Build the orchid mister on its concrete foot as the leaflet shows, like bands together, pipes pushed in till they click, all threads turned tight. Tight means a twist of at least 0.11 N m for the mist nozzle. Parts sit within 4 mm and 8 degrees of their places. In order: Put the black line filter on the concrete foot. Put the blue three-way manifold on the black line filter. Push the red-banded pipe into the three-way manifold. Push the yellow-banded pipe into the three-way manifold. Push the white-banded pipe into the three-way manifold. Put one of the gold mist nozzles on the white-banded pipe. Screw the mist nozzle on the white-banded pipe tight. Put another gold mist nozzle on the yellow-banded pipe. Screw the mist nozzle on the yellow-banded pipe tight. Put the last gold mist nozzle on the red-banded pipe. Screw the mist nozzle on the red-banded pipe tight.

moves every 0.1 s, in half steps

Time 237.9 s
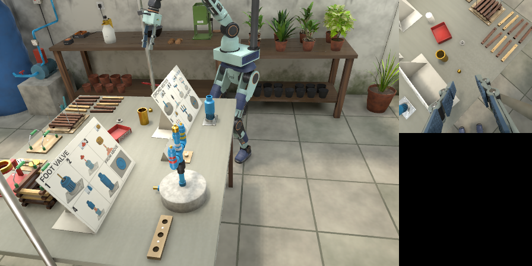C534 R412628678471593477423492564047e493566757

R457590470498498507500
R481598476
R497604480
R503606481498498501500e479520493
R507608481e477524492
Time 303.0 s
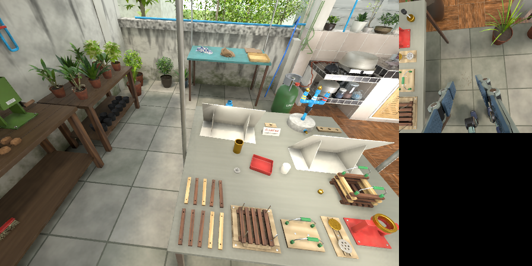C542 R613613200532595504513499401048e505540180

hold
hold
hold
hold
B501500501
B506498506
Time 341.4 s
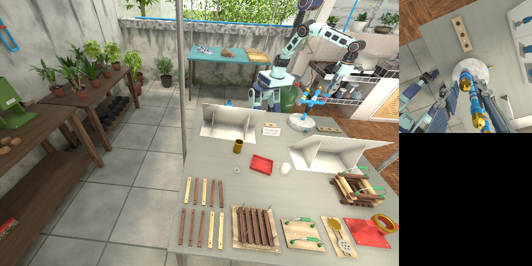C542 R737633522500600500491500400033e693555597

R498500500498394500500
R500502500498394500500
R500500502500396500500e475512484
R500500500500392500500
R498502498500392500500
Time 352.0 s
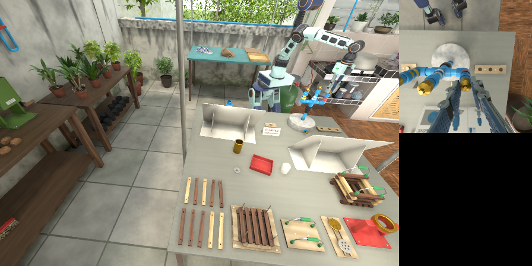C542 R737634522500600500599500511023e683561591

R500500500500604500500
R500500500500604500500
R500500500500606500500
R500500500502606500500e516490511
R500498500502604500500
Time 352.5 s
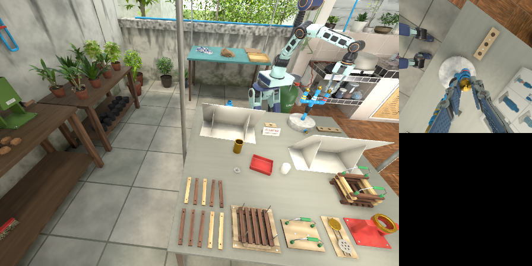C542 R737634522500600500570500429023e688556595

R500498500500604500500
R500500500500606500500
R500498500500606500500
R500498500502606500500
R500498500502604500500
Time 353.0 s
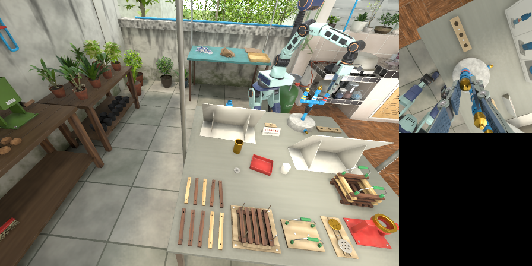C542 R737634522500600500477500403023e694554598

R500498500500604500500e513496506
R500498500500606500500
R500498500502606500500
R500498500502604500500
R500498500500604500500
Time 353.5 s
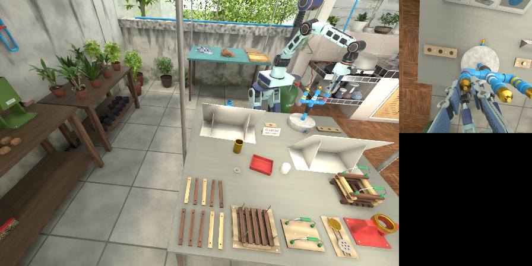C542 R737634522500600500403500477023e699553600

R500498500500604500500
R500498500500604500500
R500498500500604500500
R500498500500606500500
R500498500500606500500
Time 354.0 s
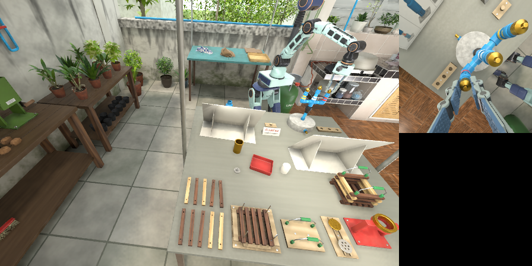C542 R737634522500600500428500570023e704552602

R500498500500606500500e509498504
R500498500500606498500
R500498500500604498500
R500498500500606500500
R500498500500604500500
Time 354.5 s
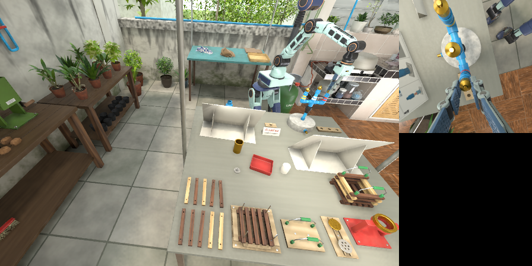C542 R737634522500600500510500599023e707551604

R500498500500606500500
R500498500500604500500
R500498500500582500500
R500498500500538500500
hold
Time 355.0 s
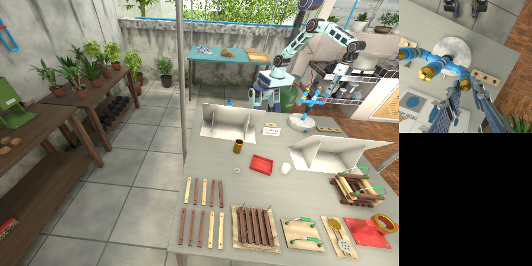C542 R737634522500600500583500556023e711551605

hold
R500498500500500500511
hold
hold
hold
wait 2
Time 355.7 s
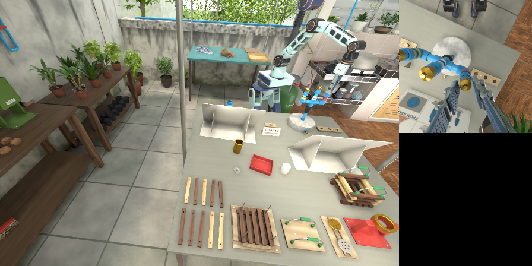C542 R737634522500600500583500556030e711551605

R500500500
hold
R500500500500492500500
R500500500500456500500
R500500500500416500500
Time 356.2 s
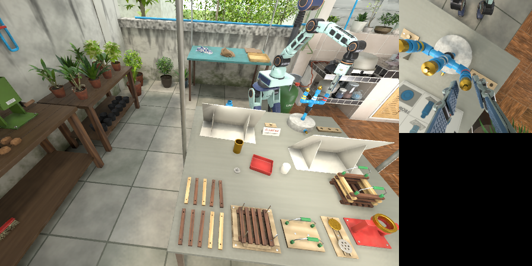C542 R737634522500600500568500573034e711551605

R500500500500398500500
R500500500500394500500e478500494
R500500500500394500500
R498500500500396500500
R500500500498396500500
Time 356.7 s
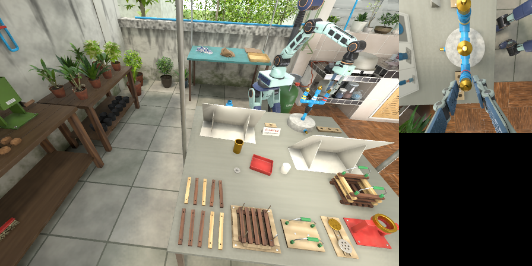C542 R737634522500600500474500597034e706551603

R502500500500394500500
R500500500500396500500
R500502500500396500500
R500500502500394500500
R500500500500396500500
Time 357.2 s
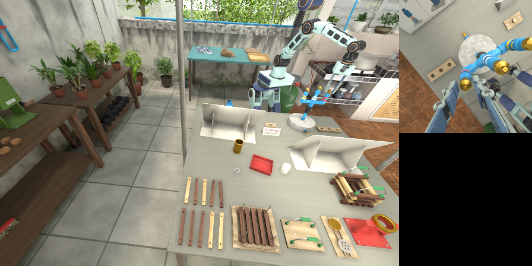C542 R737634522500600500405500530034e702552602

R498500498500396500500e478506492
R500500500500394500500
R500500500500396500500
R500500500500396500500
R500500500500396500500
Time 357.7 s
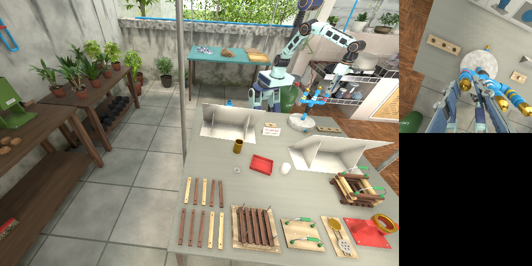C542 R737634522500600500424500436034e697553599

R500500500500396500500
R500500500500396500500e476506490
R500502500500396500500
R500502500500394500500
R502500502500394498500
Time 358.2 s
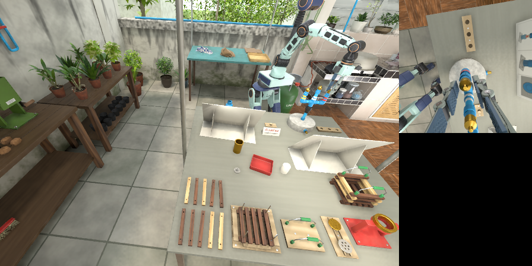C542 R737634522500600500504500400034e692555596

R500500500500398498500
R498500500498396500500
R500500500498396500500e477514486
R500500502500396500500
R498500500500394500500
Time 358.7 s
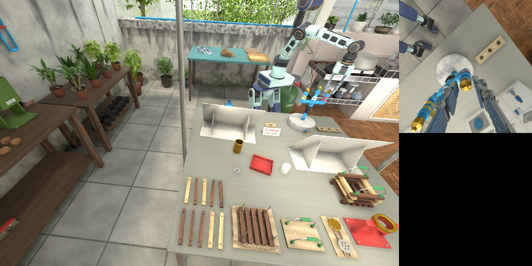C542 R737634522500600500591500458034e686558593

R500502500500394500500
R502502500500396500500
R500500498500402500500
R500500500500440500500
R500500500500480500500
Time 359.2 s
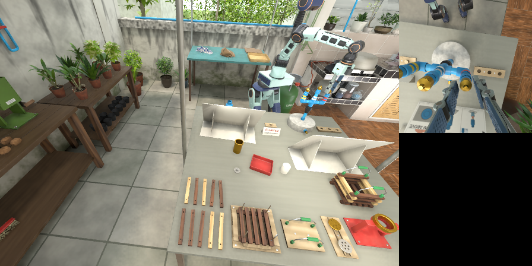C542 R737634522500600500594500533034e682562590

hold
R500500500500500500466
hold
hold
hold
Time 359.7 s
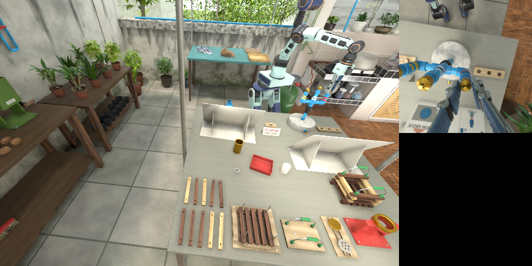C542 R737634522500600500594500534024e682562590

hold
hold
R500500500500508500500
R500500500500546500500
R500500500500588500500e512486512
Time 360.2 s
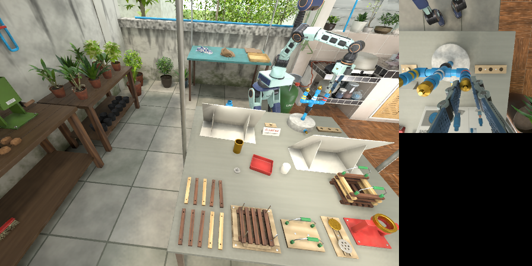C542 R737634522500600500598500519024e683561590

R500500500500606500500
R500500500500608500500
R500500500500608500500
R500500500500608500500
R500500500500608500500
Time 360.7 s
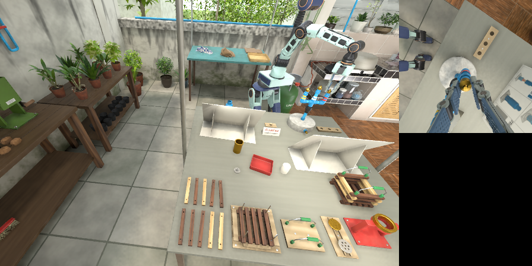C542 R737634522500600500560500420024e688556595

R500500500500610500500
R500500500500610500500e518494509
R500500500502608500500
R500498500502608500500
R500500500500606500500
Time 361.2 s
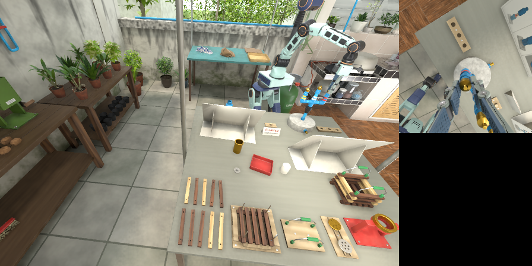C542 R737634522500600500460500408024e694554598

R500498500500608500500
R500498500502608500500
R500498500502610500500
R500498500500610500500
R500498500500608500500
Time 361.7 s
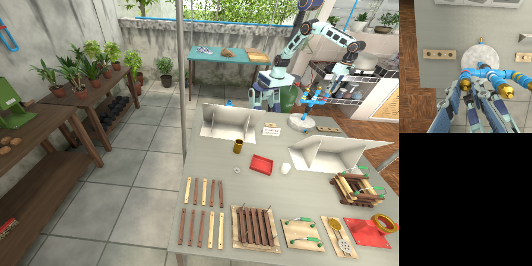C542 R737634522500600500401500488024e700553601

R500498500500608500500
R500498500500608500500e509496504
R500498500500610498500
R500498500500610498500
R500498500500610500500
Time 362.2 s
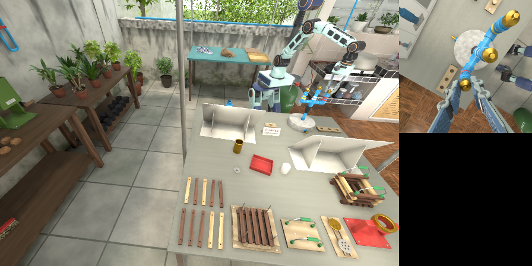C542 R737634522500600500432500573024e703552602

R500498500500608500500
R500498500500604500500
R500498500500586500500
R500498500500566500500
R500498500500556498500
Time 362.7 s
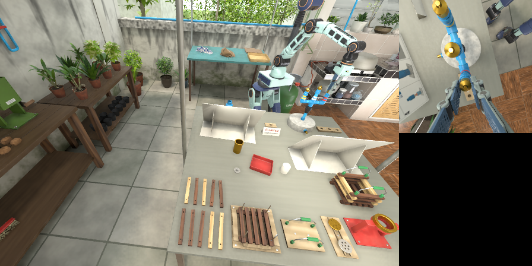C542 R737634522500600500511500599024e708551604

R500498500500554500500
R500498500500554500500
R500498500500552500500
R500498500500532500500
R500498500500512500500
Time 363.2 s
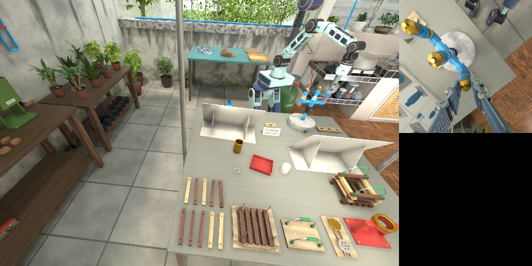C542 R737634522500600500553500585024e709551604

R500498500500504500500
hold
hold
R500498500500500500524
hold
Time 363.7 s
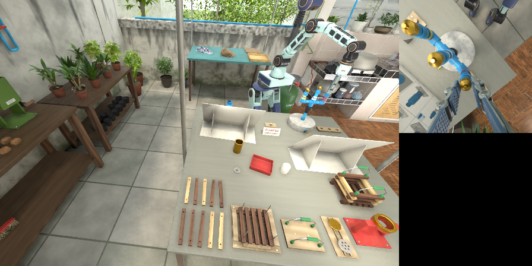C542 R737634522500600500553500585031e710551604

hold
hold
R500496500
R500472500
R498446502498500498500
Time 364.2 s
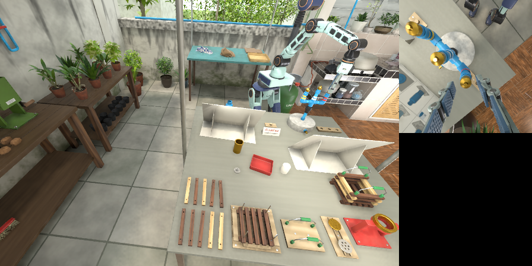C542 R737630522500600500554500584048e709551605

R496428513489500496500
R492422524480500494500
R490434532476500492500
R488454533474500493500
R489472529476500492500
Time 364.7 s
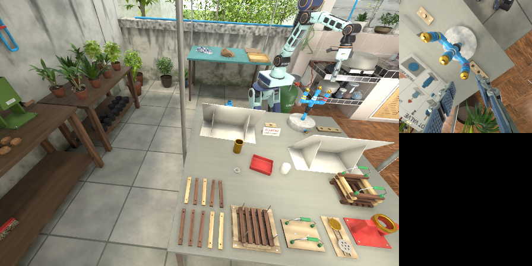C542 R735613529507598480554514583048e703542624

R492478522482500493500
R495484515487502496500
R498490509491502498500
R499494506
hold
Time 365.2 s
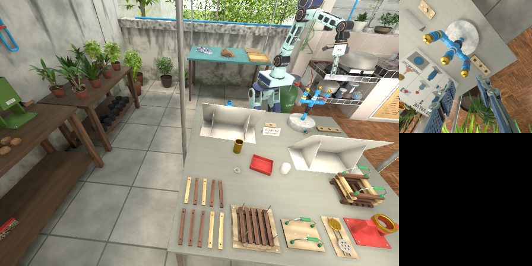C542 R734610532510595471555519581048e699539636

hold
hold
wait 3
R500502500
hold
hold
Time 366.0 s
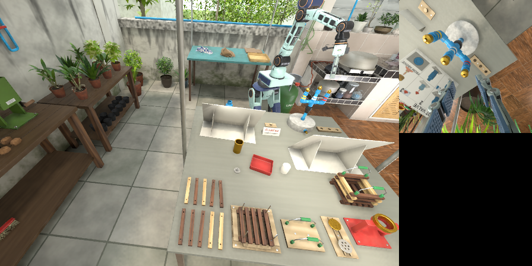C542 R734610532510595471555519581048e699539636

hold
hold
hold
hold
hold
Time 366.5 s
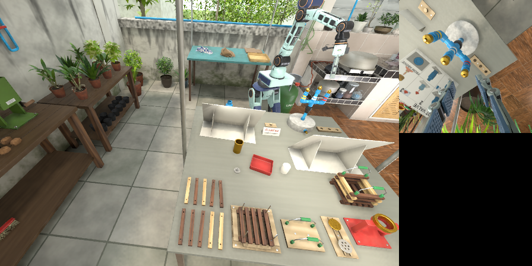C542 R734610532510595471555519581048e699539636

hold
hold
hold
hold
hold
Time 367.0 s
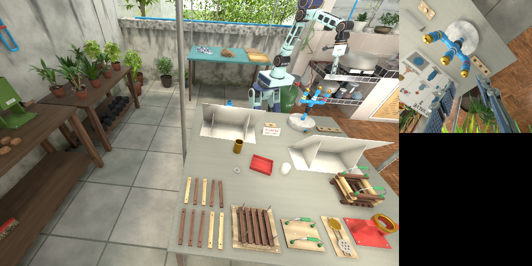C542 R734610532510595471555519581048e699539636

done
